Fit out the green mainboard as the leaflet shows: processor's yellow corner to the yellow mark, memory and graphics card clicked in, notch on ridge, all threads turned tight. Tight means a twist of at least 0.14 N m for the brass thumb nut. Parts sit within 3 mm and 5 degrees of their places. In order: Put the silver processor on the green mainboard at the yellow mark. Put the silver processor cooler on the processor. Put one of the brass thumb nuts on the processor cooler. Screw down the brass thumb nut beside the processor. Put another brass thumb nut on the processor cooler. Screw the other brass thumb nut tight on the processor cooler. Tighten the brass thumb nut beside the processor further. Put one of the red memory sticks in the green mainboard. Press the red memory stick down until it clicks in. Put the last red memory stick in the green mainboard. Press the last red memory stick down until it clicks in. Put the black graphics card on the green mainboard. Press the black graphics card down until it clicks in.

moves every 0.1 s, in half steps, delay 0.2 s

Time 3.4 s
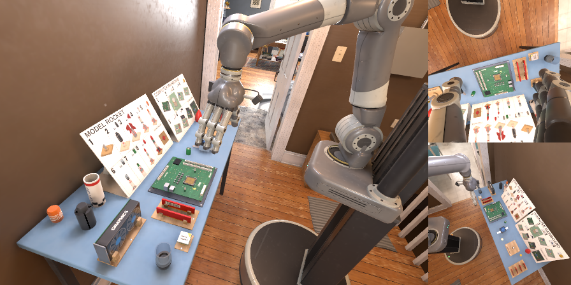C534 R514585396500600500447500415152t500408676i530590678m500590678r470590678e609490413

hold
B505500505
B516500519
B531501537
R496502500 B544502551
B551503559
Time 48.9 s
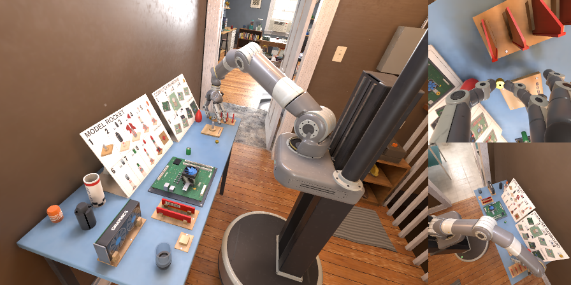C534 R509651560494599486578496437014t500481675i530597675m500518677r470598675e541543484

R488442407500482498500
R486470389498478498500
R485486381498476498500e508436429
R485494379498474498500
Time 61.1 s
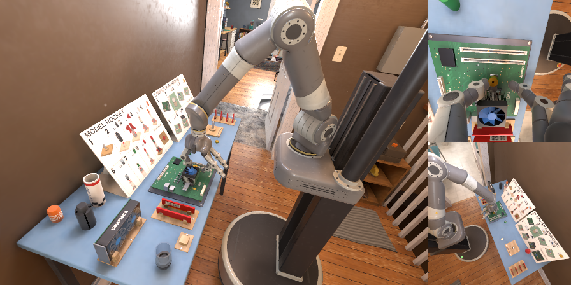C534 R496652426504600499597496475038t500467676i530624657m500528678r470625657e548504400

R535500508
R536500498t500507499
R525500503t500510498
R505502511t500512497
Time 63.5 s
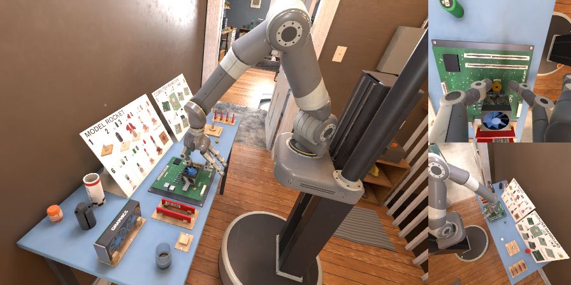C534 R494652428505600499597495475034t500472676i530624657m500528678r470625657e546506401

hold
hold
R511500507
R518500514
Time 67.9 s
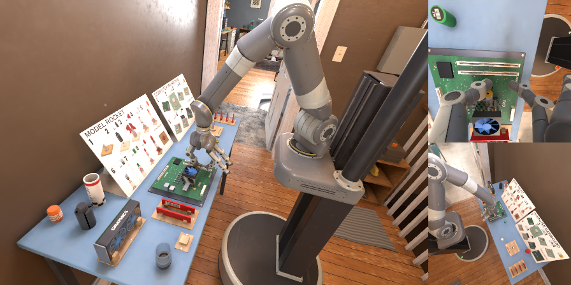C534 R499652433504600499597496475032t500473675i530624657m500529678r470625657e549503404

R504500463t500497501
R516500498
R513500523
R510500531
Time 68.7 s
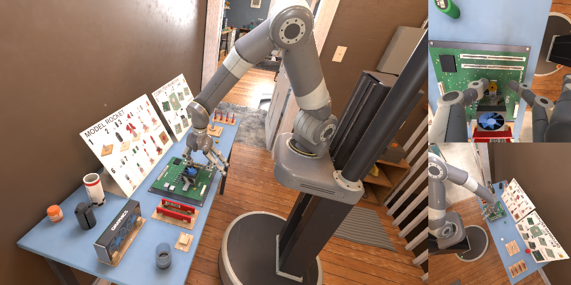C534 R497652430504600499597496475040t500465677i530624657m500529678r470625657e548504402

R525500503t500510498
R505502511t500511498
R469502510t500508498
R446500500t500501500
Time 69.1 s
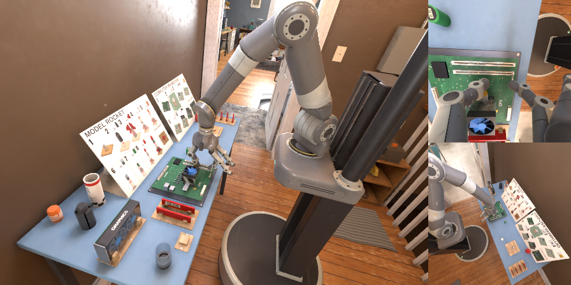C534 R503652432504600499597496474036t500469676i530624657m500529678r470625657e550502404

R459500494t500497500
Rt500496501
hold
hold
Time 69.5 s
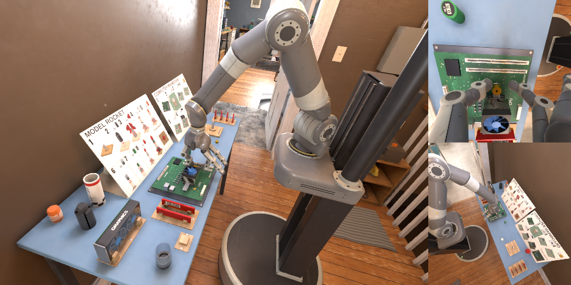C534 R495652432505600499597495475034t500472675i530624657m500529678r470625657e546506403

hold
R500482500t500501500m500498500
R501462506t500503499i500499501m500496499r500499501
R511450531500494500500t500502500i500501500m500498501r500500499
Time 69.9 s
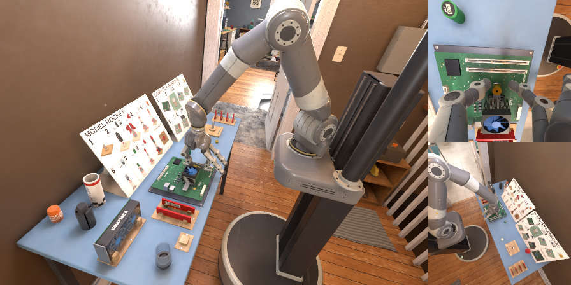C534 R495652432504600499597496475036t500470676i530624657m500529678r470625657e546506403

R523448560500484500500t500504499i500499501m500496499r500499501
R532462589498468500500t500499500i500500499m500501500r500501499
R538480608500452500500t500499500m500501500
R541494616500448498500i500503497
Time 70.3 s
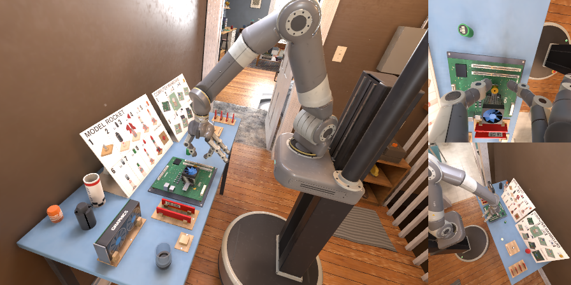C534 R499641442504600499599496484030t500472675i530624658m500525677r470624657e553500407

R541498616500448498500i500503497
R541500616500446500500i500503497
R541500616500446500500i500503497
R541504614502448500500i500503497
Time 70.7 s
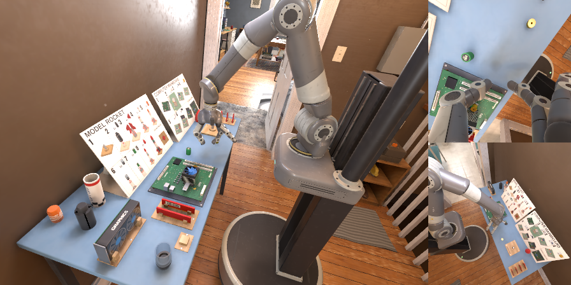C534 R507639467504600500597496524032t500471675i530620661m500526678r470625657e555498421

R541512614502448500500i500503497
R538524602500458500500
R532536587500470500500i500503497e490522570
R518540550502484502500i500503497
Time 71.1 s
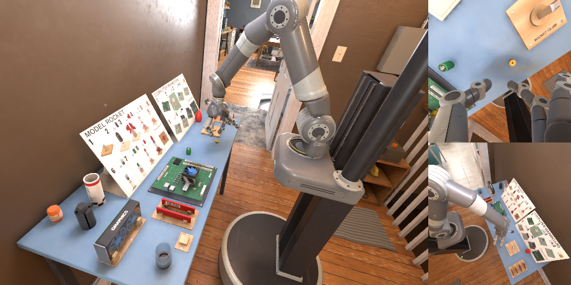C534 R515641490504600502582496557032t500471675i530619662m500527678r470625657e554499435

R506538517
R500522500502500500500
hold
R500500500i500506495
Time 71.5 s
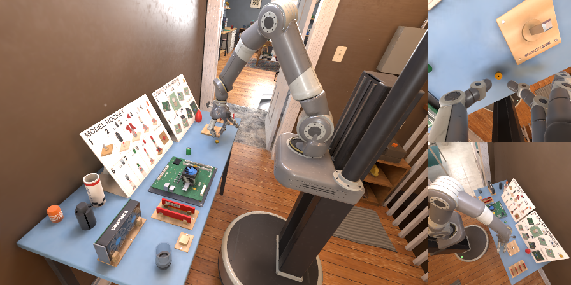C534 R520649502503600502573496568032t500471675i530616664m500527678r470625657e551504447

hold
hold
R502512498i500505496
R504526498i500505496
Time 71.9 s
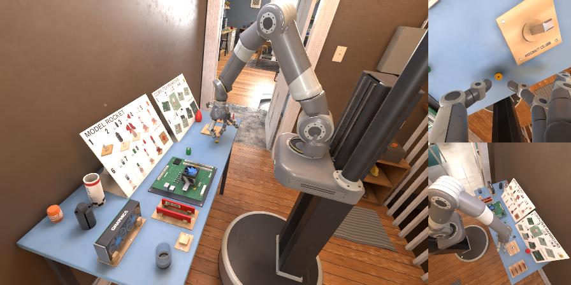C534 R520650502503600503573496568032t500471675i530617664m500527678r470625657e550505447

R504540500i500505496
R502546500i500505496
R502538500
R500526500500500502500
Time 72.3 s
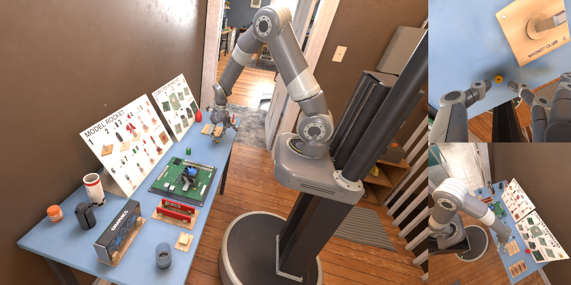C534 R520657502504600503573496568032t500471675i530622659m500527678r470625657e548507449

R500512498
Ri500502498
hold
hold
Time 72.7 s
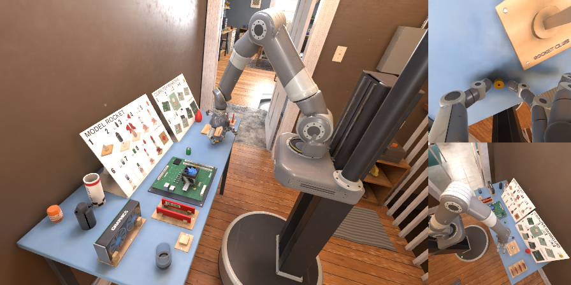C534 R520662502503600503573496568032t500471675i530623659m500527678r470625657e545510452

Rt500504500i500502498m500496500
hold
Rm500496500
Rt500504500m500496500
Rt500504500m500496500
Rm500496500
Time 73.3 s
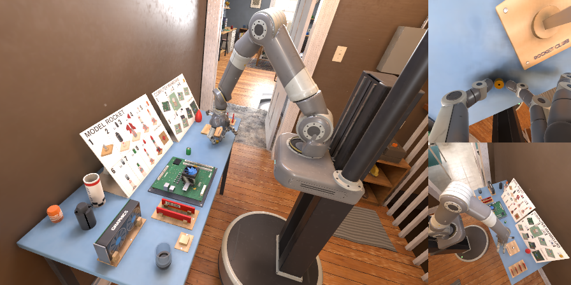C534 R520661502503600503573496568025t500475675i530622659m500523678r470625657e545510452

Rt500504500m500496500
Rt500504500m500496500
Rt500501500m500497499r500499501
Rt500505498i500499500m500490496r500494505
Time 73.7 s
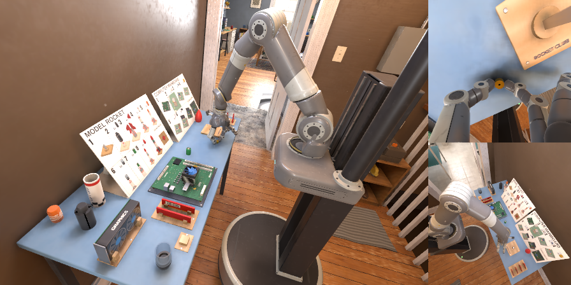C534 R520661502503600503573496568018t500478676i530622659m500519678r470625657e545510452

Rt500509496i500495504m500484493r500493506
Rt500510496i500492506r500493506
Rt500511496i500494505m500484494r500492506
Ri500496503r500492506
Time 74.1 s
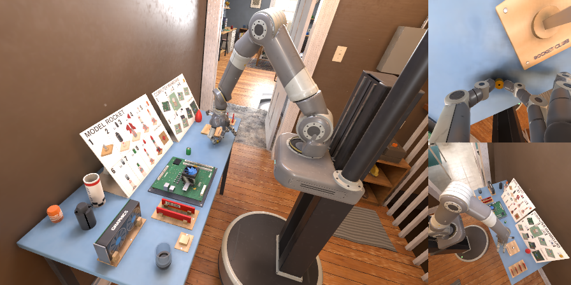C534 R520661502503600503573496568015t500479675i530616664m500517677r470620661e545510452

Ri500498501r500492506
Rr500492505
Ri500498501r500492505
R500494500i500495503r500492505
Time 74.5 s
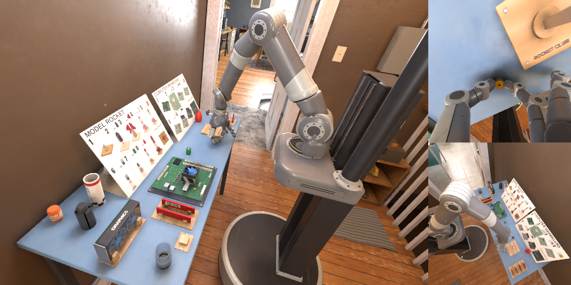C534 R520661502503600503573496568015t500480675i530610669m500517677r470612667e545510452

R500484500i500494503r500492505
R500464498500496500500
R497442492500490500500i500496502r500497501
R492426479500476500500i500495503r500499500
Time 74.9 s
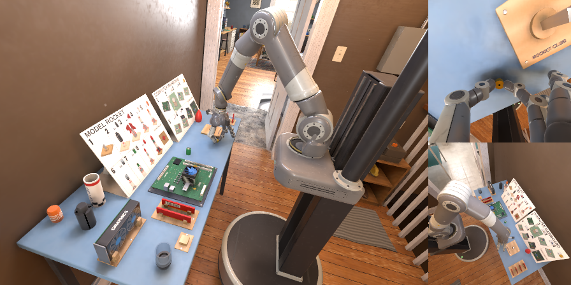C534 R520659502503600503573496568015t500480675i530604672m500517677r470601674e546509451

R485418459500456500500
R479426440500442498500i500496502r500497501
R476444428500438498500
R473462420500436498500
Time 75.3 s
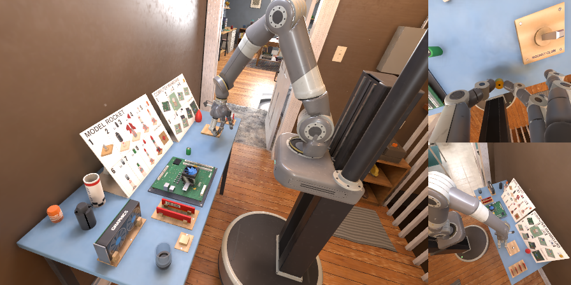C534 R518642495501600504554496584014t500480675i530599675m500517677r470599674e556500443

R470476415498436498500i500499500r500497501
R470488413498436498500
R468496413498436500500
R468498413498436500500i500498501
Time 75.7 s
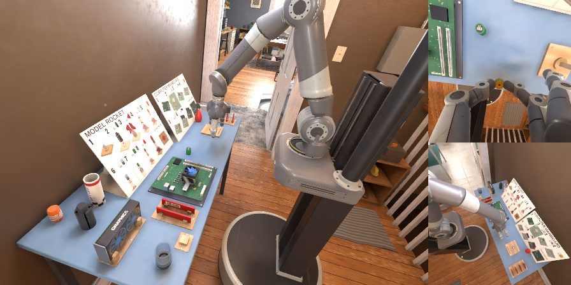C534 R513635479500600504514496599014t500480675i530597676m500517677r470596676e565494434

R470498413500436500500
R470500413500436500500
R470500411498436500500
R470500411498436500500
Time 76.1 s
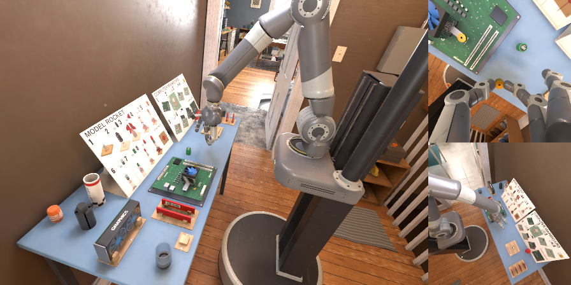C534 R505634457498600504458495591014t500480675i530595676m500517677r470594676e568492430

R470500413498438500500
R470500413500438500500
R468500413500436500500
R468500413498436500500
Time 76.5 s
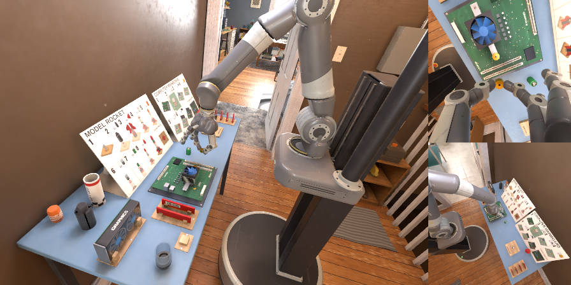C534 R499635438497600503420496560014t500480675i530594677m500517677r470594676e567492426

R470504413498438500500
R470510411498438500500
R468516409500438500500
R470530413500448500500
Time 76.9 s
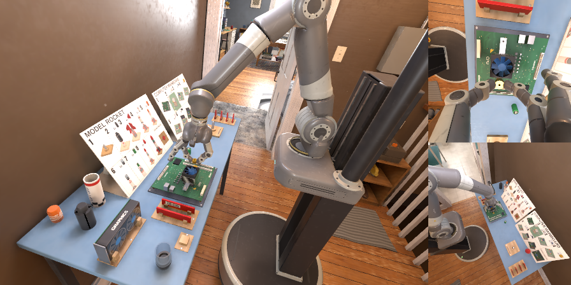C534 R492635418496600501401496515014t500480675i530594677m500517677r470594676e563494423

R476548426498464500500
R483552452498480500500
R492544479
R500530496
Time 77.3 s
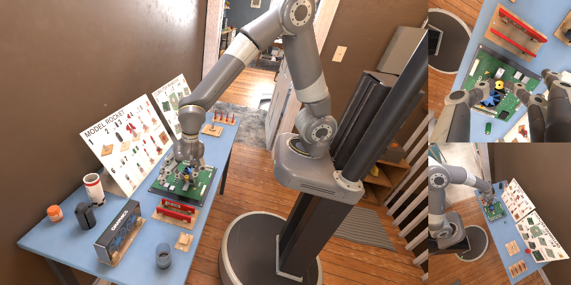C534 R486643400497600500402497479014t500480675i530594677m500517677r470594676e552499419

hold
R500502502
hold
hold
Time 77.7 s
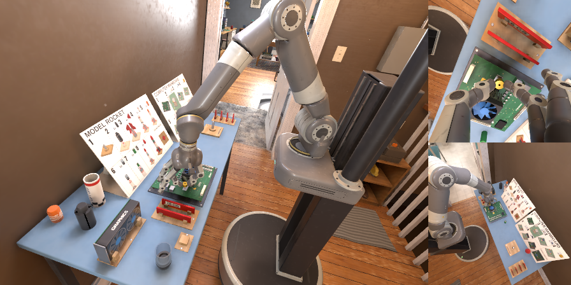C534 R485649399497600499402497478014t500480675i530594677m500517677r470594676e547503418

hold
R500502502
R500506502
R500508502
R502508500
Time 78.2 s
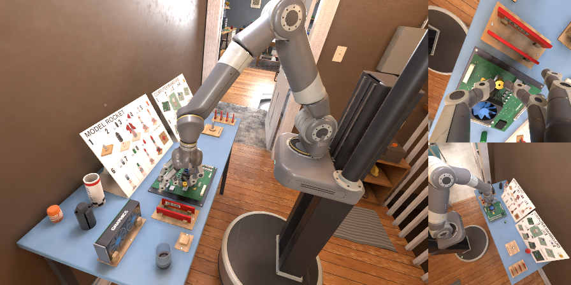C534 R485649399496600499402496479014t500480675i530594677m500517677r470594676e547503418

R502508500
R500508500
R500506500
R500502500
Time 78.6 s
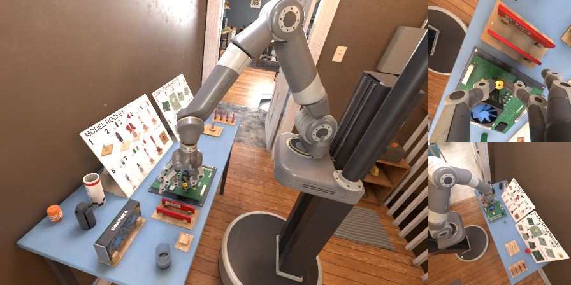C534 R485651399496600499402496479014t500480675i530594677m500517677r470594676e546504418

hold
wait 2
R500500500500522500500
R500500500500548500500
R500500500500568500500
